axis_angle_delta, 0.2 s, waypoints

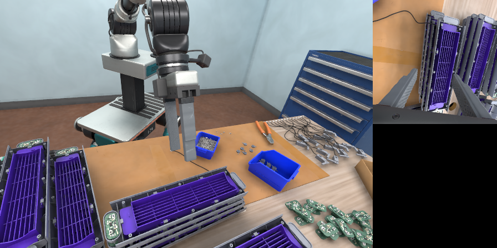R 544 579 186, 29 33 -90, 59 68 44, 74. Camera 840 688 468, -78 -28 -56, -40 91 10

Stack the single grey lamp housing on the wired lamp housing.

position: -1.1 -1.4 3.5; gripper: 10.5
